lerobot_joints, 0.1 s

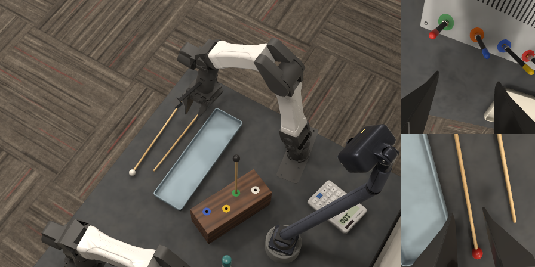R joints -10 12 110 54 75 90, 397 -273 58, 10 24 -97, 98 -18 6, 38. L joints 2 22 79 78 93 2, 393 297 115, 2 5 -100, -1 100 5, 75. Camera -100 644 1826, 22 -43 -88, -92 -40 -4
{"right_j1.pos": -10.0, "right_j2.pos": 11.5, "right_j3.pos": 110.4, "right_j4.pos": 54.4, "right_j5.pos": 75.4, "right_j6.pos": 90.3, "right_grip.pos": 51, "left_j1.pos": 1.7, "left_j2.pos": 22.3, "left_j3.pos": 79.0, "left_j4.pos": 77.5, "left_j5.pos": 92.8, "left_j6.pos": 2.4, "left_grip.pos": 100}

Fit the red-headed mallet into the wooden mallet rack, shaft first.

{"right_j1.pos": -10.0, "right_j2.pos": 11.5, "right_j3.pos": 111.6, "right_j4.pos": 52.7, "right_j5.pos": 75.4, "right_j6.pos": 90.8, "right_grip.pos": 36, "left_j1.pos": 1.7, "left_j2.pos": 22.3, "left_j3.pos": 79.0, "left_j4.pos": 77.5, "left_j5.pos": 92.8, "left_j6.pos": 2.4, "left_grip.pos": 100}
